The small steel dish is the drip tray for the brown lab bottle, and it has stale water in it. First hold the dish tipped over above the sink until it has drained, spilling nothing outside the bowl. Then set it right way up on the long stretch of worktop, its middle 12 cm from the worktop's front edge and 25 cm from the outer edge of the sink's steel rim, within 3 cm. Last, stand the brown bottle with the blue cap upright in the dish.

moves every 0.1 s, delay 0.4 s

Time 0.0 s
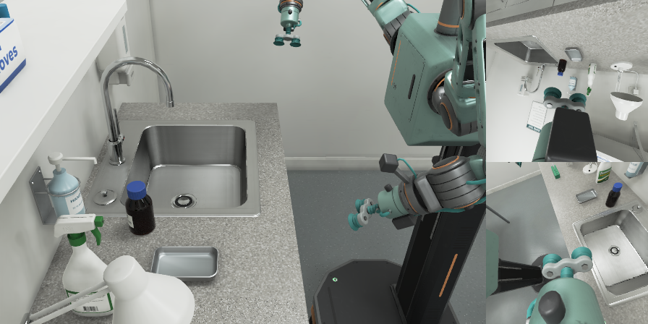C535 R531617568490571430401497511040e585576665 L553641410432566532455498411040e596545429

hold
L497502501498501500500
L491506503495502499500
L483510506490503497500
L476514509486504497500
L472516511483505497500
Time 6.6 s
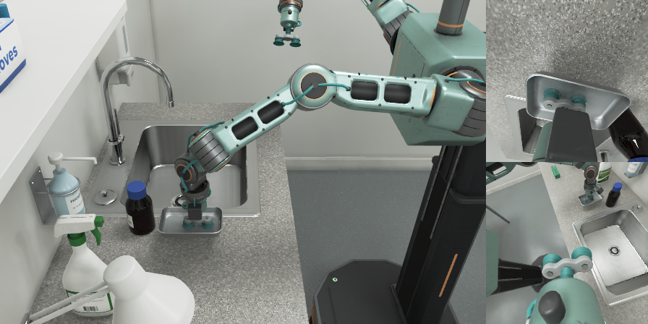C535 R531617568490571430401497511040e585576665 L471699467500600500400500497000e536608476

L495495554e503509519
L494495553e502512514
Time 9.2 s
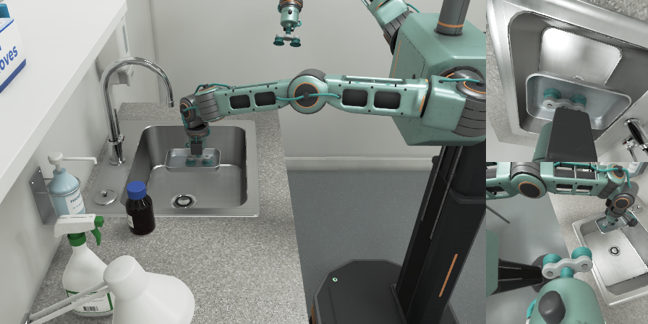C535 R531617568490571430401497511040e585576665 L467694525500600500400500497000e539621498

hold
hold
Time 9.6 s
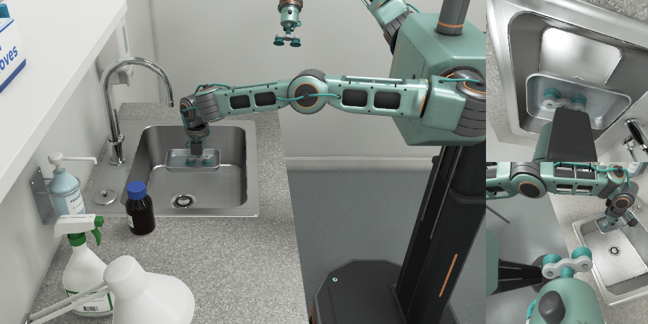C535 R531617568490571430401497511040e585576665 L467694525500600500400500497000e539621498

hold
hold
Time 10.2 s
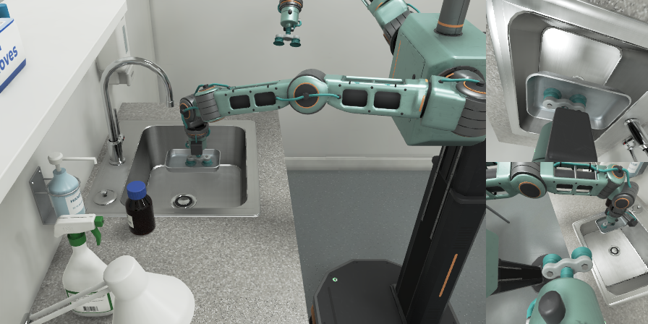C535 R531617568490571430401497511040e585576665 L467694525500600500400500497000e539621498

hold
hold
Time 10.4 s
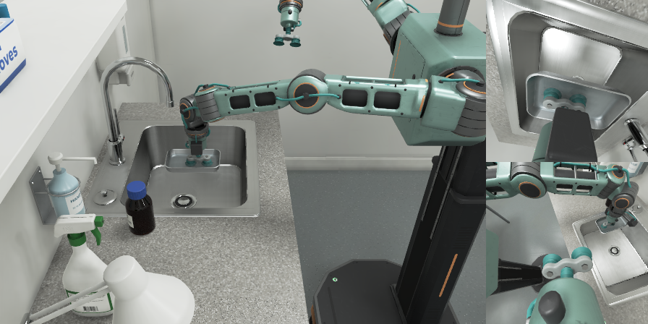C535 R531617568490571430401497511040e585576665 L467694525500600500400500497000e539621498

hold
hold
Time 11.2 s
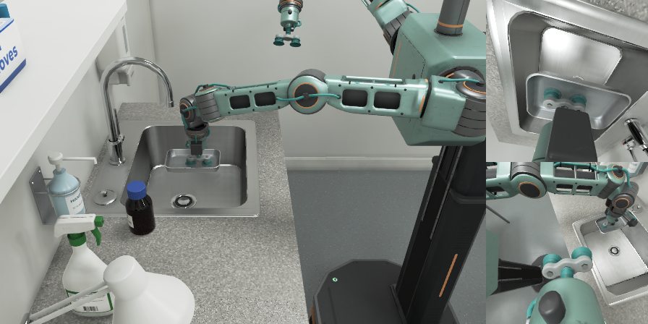C535 R531617568490571430401497511040e585576665 L467694525500600500400500497000e539621498

L486497502505500515500e506471512
L488498502505500514500e506472508
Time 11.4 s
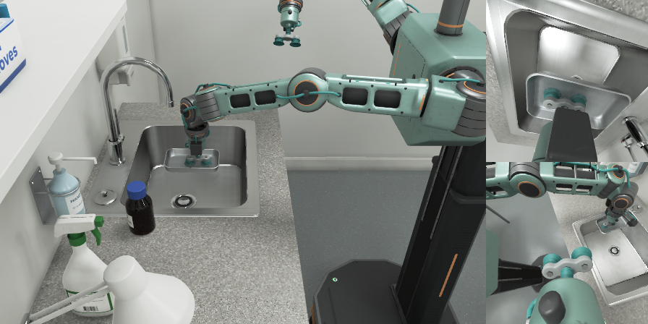C535 R531617568490571430401497511040e585576665 L465694525496600501400496497000e539620499

L491498502504500514500e506477505
L493497503504500515500e506481507
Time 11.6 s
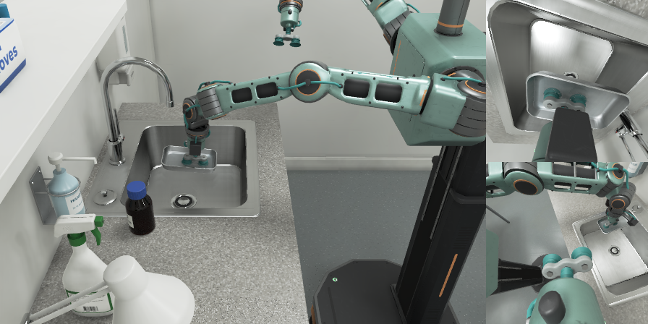C535 R531617568490571430401497511040e585576665 L463694526487599504401487496000e540616501

L494494502505500517500e505479504
L496494502505500518500e504480500
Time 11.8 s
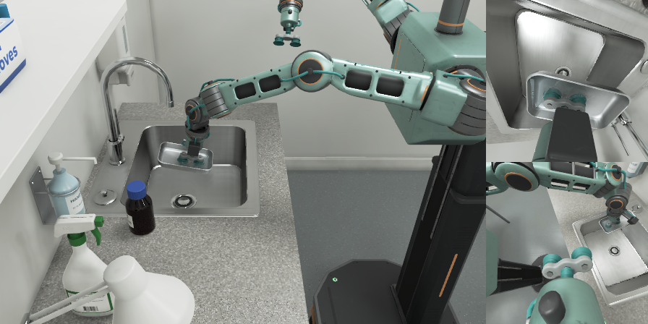C535 R531617568490571430401497511040e584576665 L460693527476597508403476495000e541610504

L498493501505500518500e502482495
L500492501506500518500e501484493
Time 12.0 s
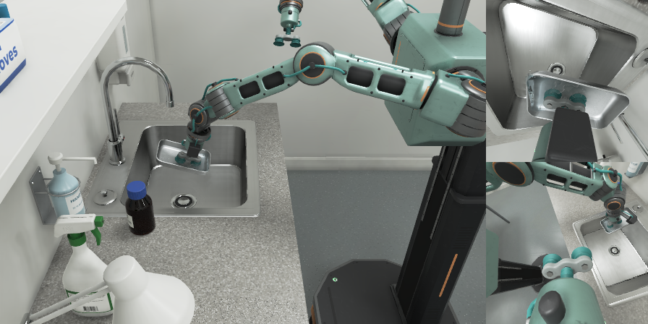C535 R531617568490571430401497511040e585577665 L458693527466593511406466495000e542606504

L501492501506500518500e499487488
L501492502506500518500e497491484
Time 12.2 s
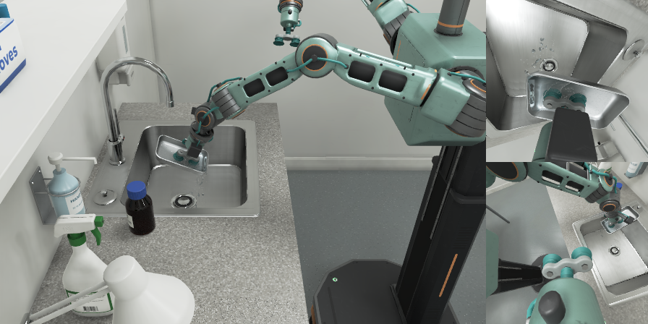C535 R531617568490571430401497511040e585576665 L457692527454587515411454493000e543601506

L501491501506500518500e495496482
L502491501506500518500e494499479
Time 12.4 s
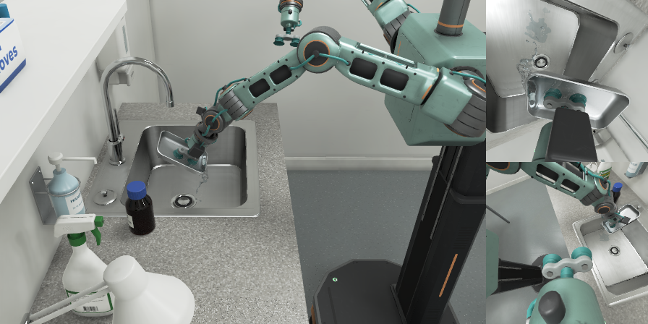C535 R531617568490571430401497511040e585576665 L456690528442580518418443491000e544597505

L502491501506500518500e492504478
L502491501506500519500e492508479
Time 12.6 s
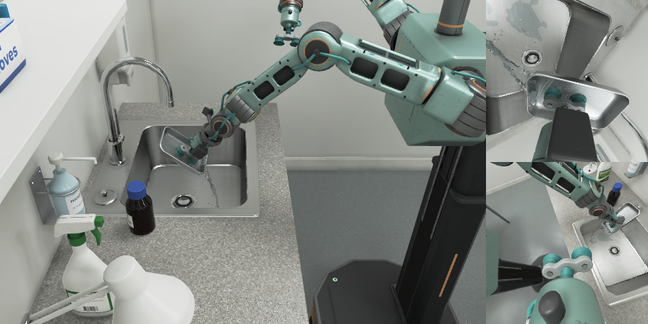C535 R531617568490571430401497511040e585576665 L457688528432570521427433488000e544594502

L502490501506500519500e494510487
L502490502506500518500
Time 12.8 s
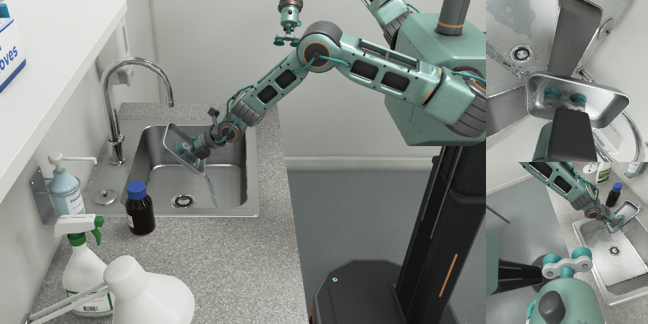C535 R531617568490571430401497511040e585576665 L457686528423559524437424485000e543593498

L502489502506500518500
L503488502506501519500
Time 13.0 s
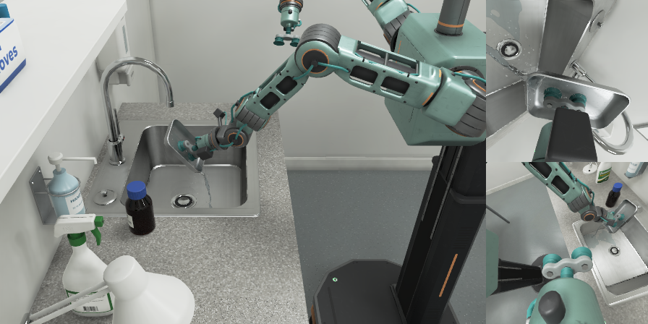C535 R531617568490571430401497511040e585576665 L458684529416547526448417482000e541594494

L503488501506501519500
L503488501506500519500
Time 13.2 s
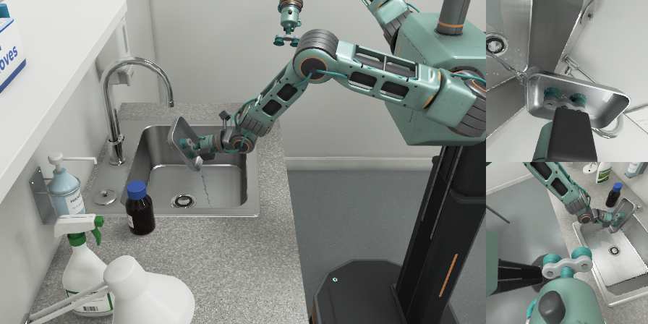C535 R531617568490571430401497511040e585576665 L458682529410534527460411478000e540596490

L503489502505500518500
L502488502505500518500
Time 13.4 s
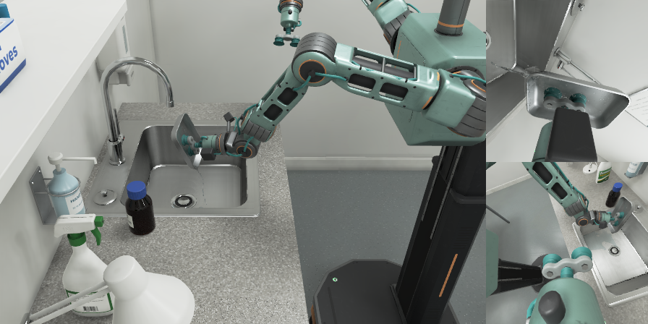C535 R531617568490571430401497511040e585576665 L459679529406520529472408474000e540598491

L503487502506500519500
L503487502506500519500
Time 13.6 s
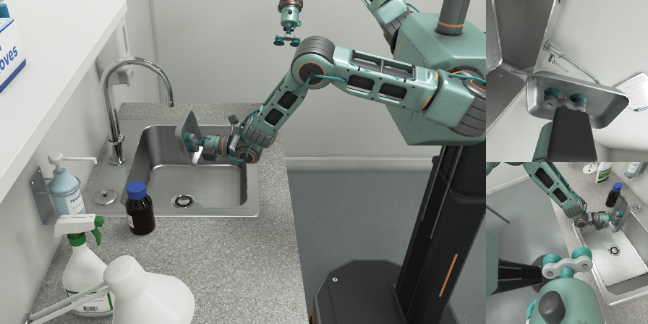C535 R531617568490571430401497511040e585576665 L459676529405505530485406470000e539600492

L503490502505500515500
L502493501504500511500
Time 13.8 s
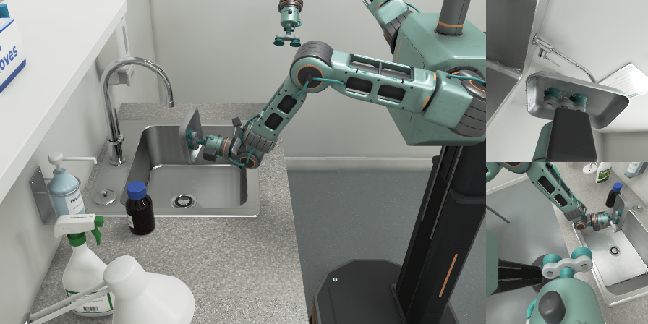C535 R531617568490571430401497511040e585576665 L460674529405492530498406467000e539603494

L501496500502500507500
hold
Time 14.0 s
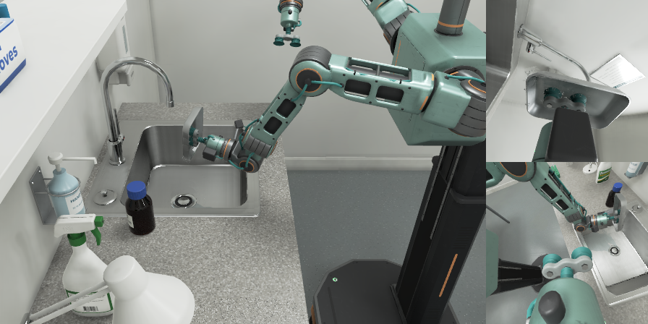C535 R531617568490571430401497511040e585576665 L461671530407477529511408462000e539607497

L500499500
hold
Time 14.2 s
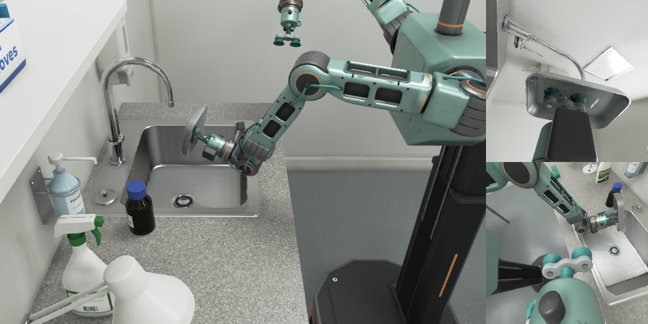C535 R531617568490571430401497511040e585576665 L461669530410466528521411459000e540611499

hold
hold
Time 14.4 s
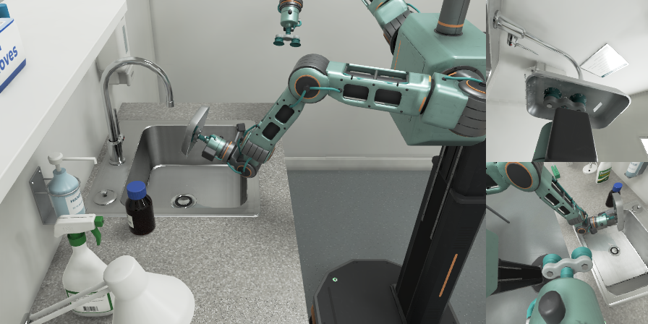C535 R531617568490571430401497511040e585576665 L462669530412462528524412458000e540613500

hold
hold
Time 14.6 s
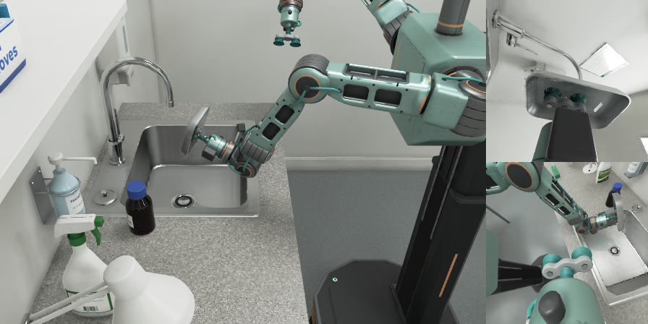C535 R531617568490571430401497511040e585576665 L462669530412462527525412458000e540613500

hold
L502502497499500495500
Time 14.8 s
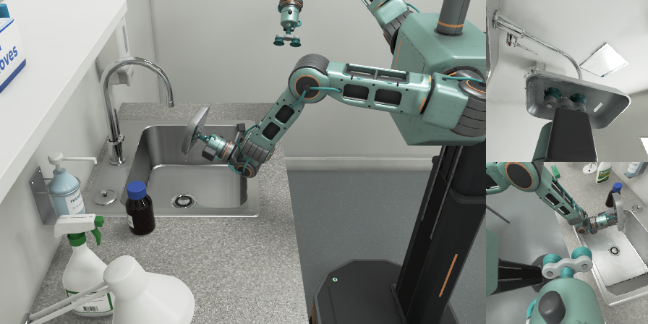C535 R531617568490571430401497511040e585576665 L462669530412462527524412459000e540613500

L504505493497500490500
L506507489496500486500
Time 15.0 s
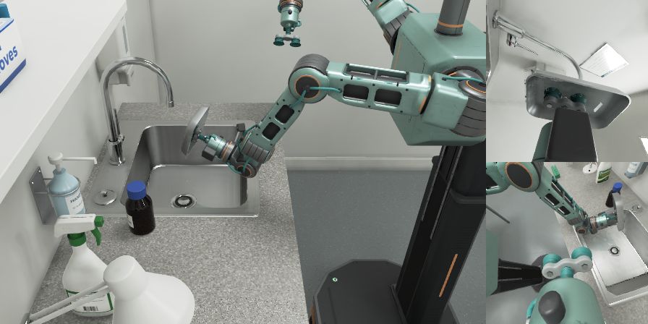C535 R531617568490571430401497511040e585576665 L462669530412462527524412459000e540613500

L507509487495500483500
L508509485494500482500
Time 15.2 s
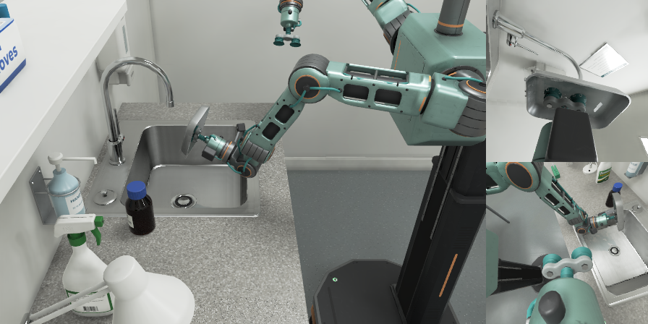C535 R531617568490571430401497511040e585576665 L462669530411463528524412459000e540613500

L508509485494500482500e503473491
L508510484494499481500e504473491
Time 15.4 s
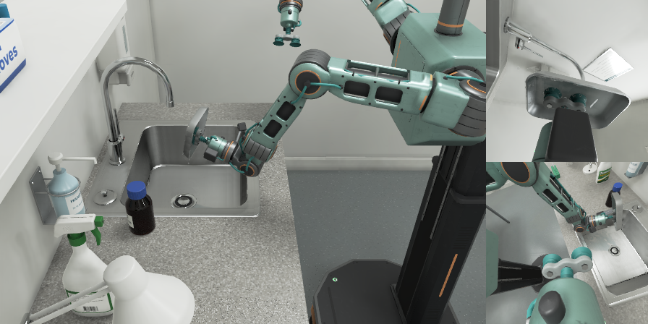C535 R531617568490571430401497511040e585576665 L463670528408472528516409461000e540610498

L509509483494499481500e504475489
L510508482494500482500
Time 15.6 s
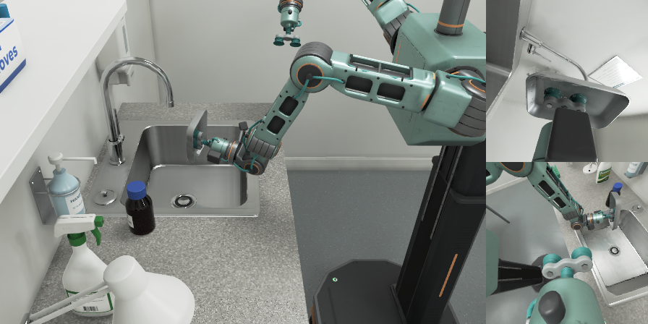C535 R531617568490571430401497511040e585576665 L464672525406485529503407464000e540605496

L510509479494500482500
L511509477494500481500
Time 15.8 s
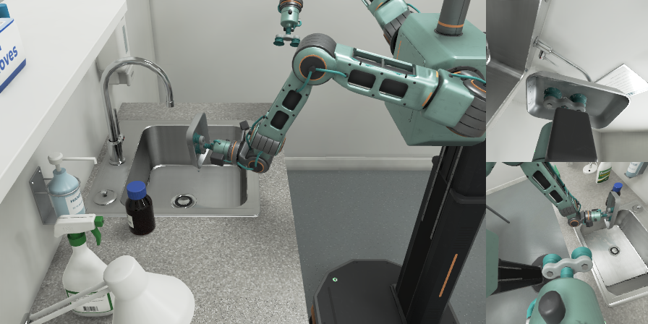C535 R531617568490571430401497511040e585576665 L466674522405499530491406469000e540599494

L512508476494499481500
L513507473493499482500
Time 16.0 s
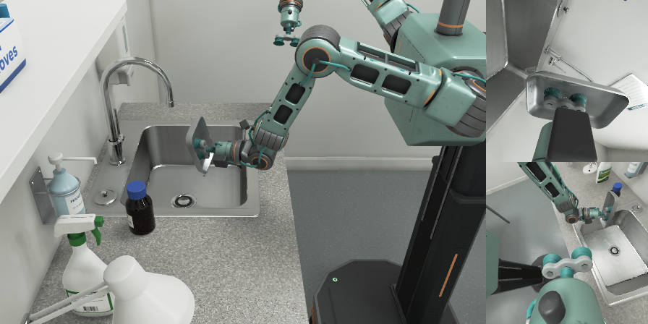C535 R531617568490571430401497511040e585576665 L468677518405514529478406473000e541593492

L514507471493500482500
L515507468494500482500e506483491
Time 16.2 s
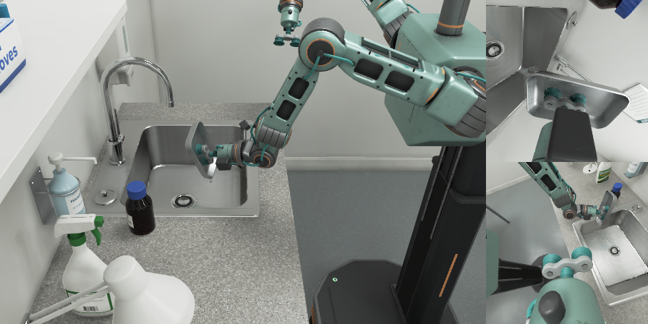C535 R531617568490571430401497511040e585577665 L471679513408528528465409477000e542589490

L516506465493499482500
L517506463493499482500
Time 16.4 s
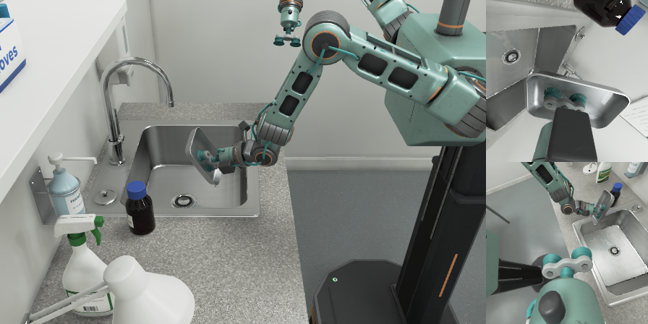C535 R531617568490571430401497511040e585577665 L473680508413542526453414481000e544584488

L517506461493499482500
L518507460493500482500
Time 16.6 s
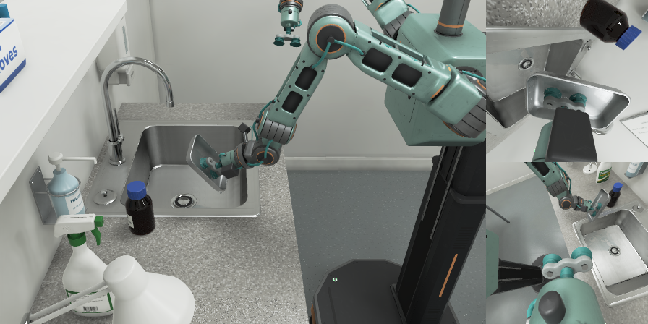C535 R531617568490571430401497511040e585577665 L477682501419554524442420485000e545580485

L518507458494499482500
L519507456494499482500
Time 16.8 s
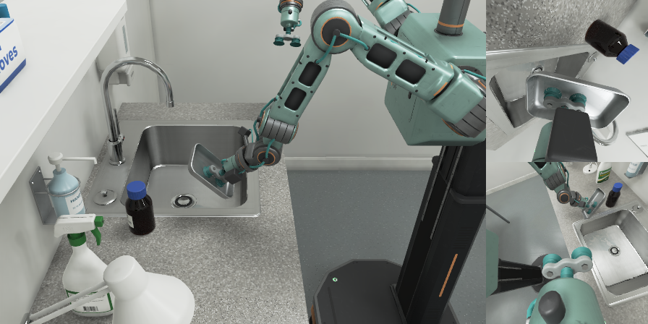C535 R531617568490571430401497511040e585576665 L480684494427565520432428488000e546576484

L520508453494500481500e501499486
L521509452494500482500e499502485
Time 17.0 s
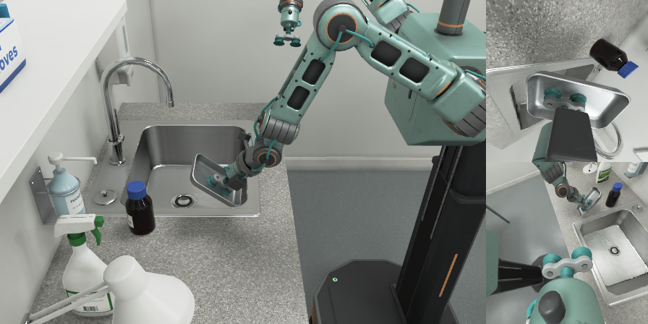C535 R531617568490571430401497511040e585576665 L484685485436576516423437492000e547573480

L521509451495500483500e498504481
L521510450496500484500
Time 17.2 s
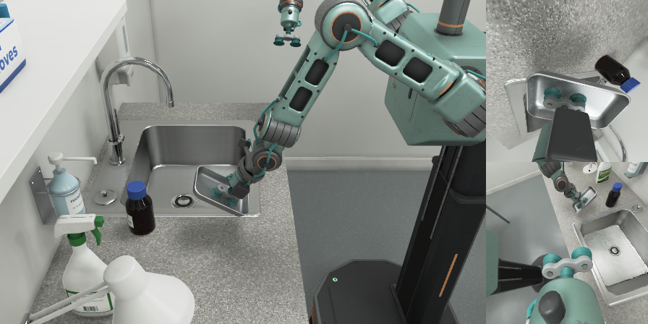C535 R531617568490571430401497511040e585576665 L488687476447584512415447493000e548572476

L521511450496500484500
L521510450497500485500
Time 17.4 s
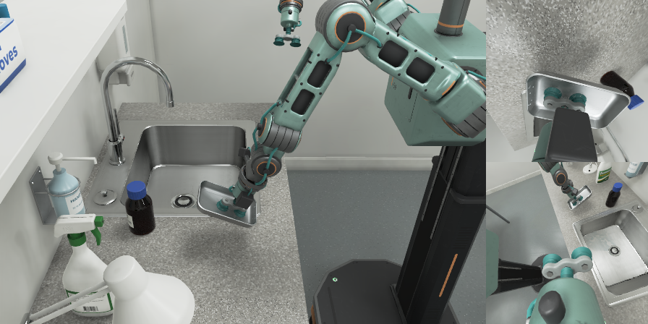C535 R531617568490571430401497511040e585576665 L493689465459591509409460496000e548571473

L520511451497500486500
L517514458498501488500
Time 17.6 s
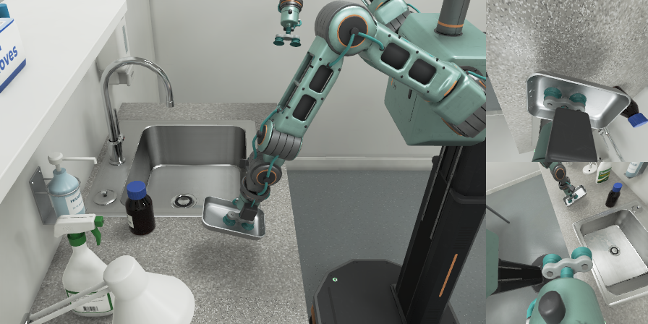C535 R531617568490570430401497511040e585576665 L498691455471596506404471497000e548572468

L514518467498501491500
L509523479498500494500
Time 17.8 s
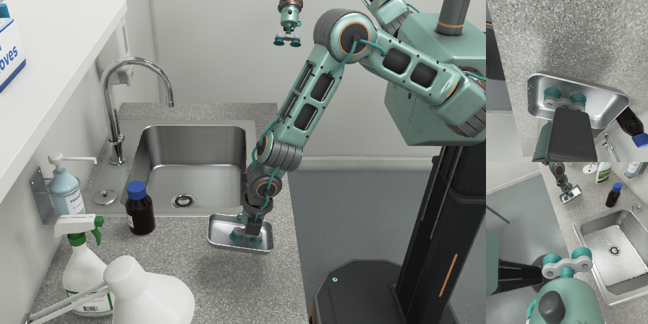C535 R531617568490571430401497511040e585576665 L502693444483598503402483498000e547574464

L504527490
L501525497
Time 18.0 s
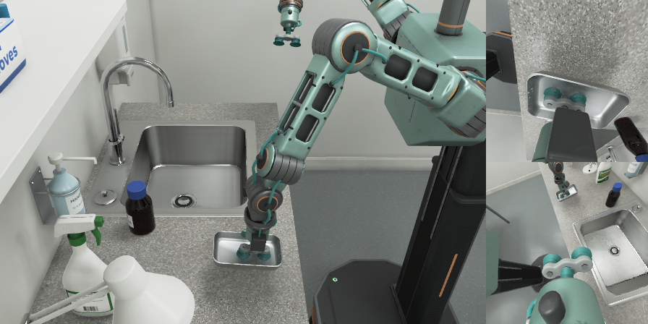C535 R531617568490571430401497511040e585576665 L507696434493600502400493498000e547577458

L500520500
L500513500e495513502
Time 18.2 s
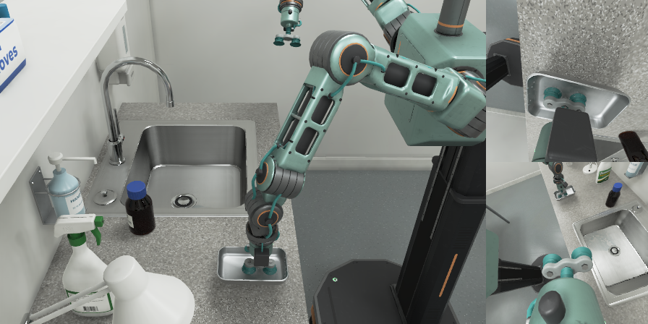C535 R531617568490571430401497511040e585576665 L509700427499600501400499499000e545581454

L501508500e497508502
L500504500
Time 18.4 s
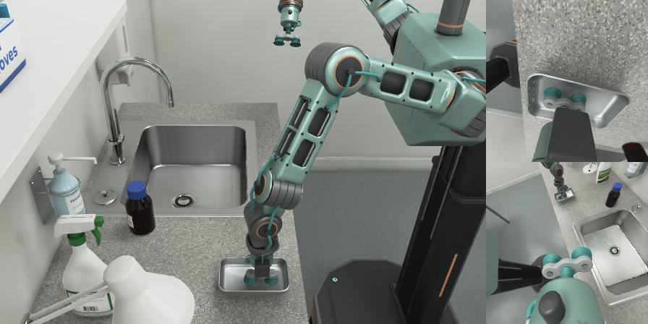C535 R531617568490571430401497511040e585576665 L510707426500600500400500498000e543587453

L500501500
hold
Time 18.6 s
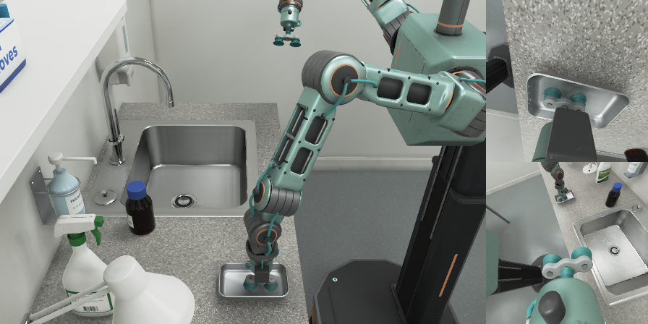C535 R531617568490571430401497511040e585576665 L510711426500600500400500498000e542590452

hold
L500500499500500500530
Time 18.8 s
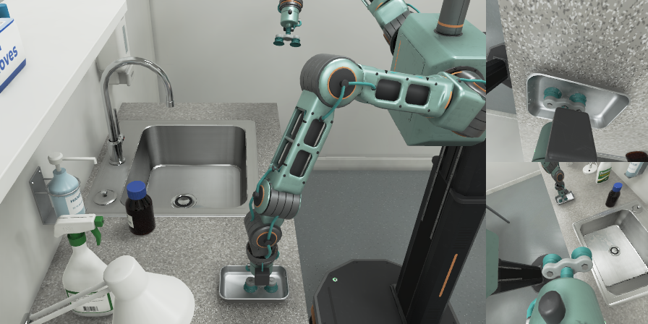C535 R531617568490571430401497511040e585576665 L510712426500600500400500498000e541592452

hold
L500500500
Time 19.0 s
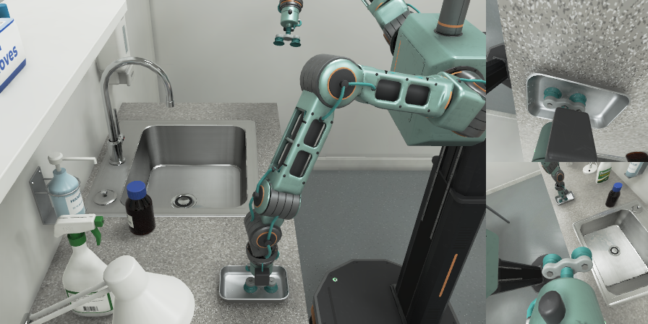C535 R531617568490571430401497511040e585576665 L510712426500600500400500498000e541593452

hold
hold
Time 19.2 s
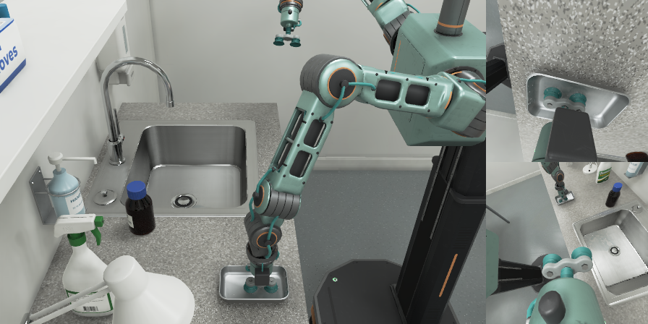C535 R531617568490571430401497511040e585576665 L510712426500600500400500498000e541592452

hold
hold
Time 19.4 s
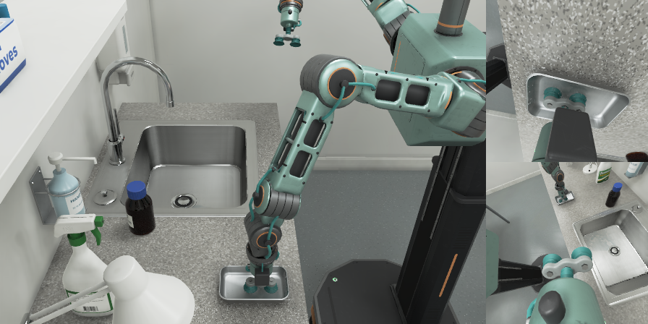C535 R531617568490571430401497511040e585576665 L510712426500600500400500498040e541593452

hold
L500499500
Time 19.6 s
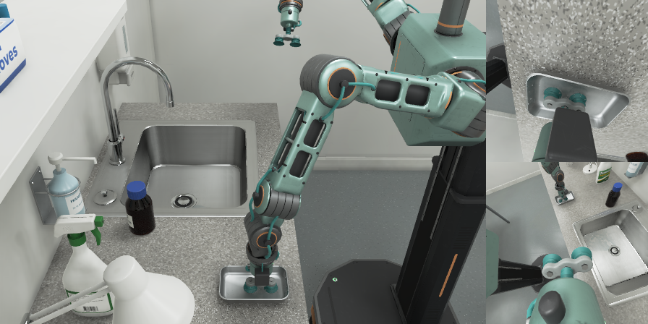C535 R531617568490571430401497511040e585576665 L510712426500600500400500498040e541592452

L500494500
L499486501
